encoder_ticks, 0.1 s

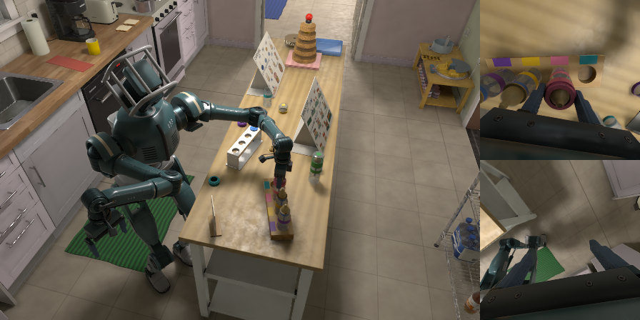R joints 85 -24 62 115 83 115 78, 349 -395 254, 0 -1 -100, 16 -99 1, 110. L joints 73 50 -63 85 -102 103 63, 518 322 147, 0 0 -100, -53 85 0, 55. Torso joints 371. Base. Camera 1183 -608 1297, -52 53 -67, 72 70 0
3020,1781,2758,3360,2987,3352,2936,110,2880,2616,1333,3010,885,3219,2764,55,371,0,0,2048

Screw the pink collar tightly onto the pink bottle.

3020,1781,2758,3360,2987,3352,2936,110,2867,2614,1348,3012,876,3222,3013,44,371,0,0,2048
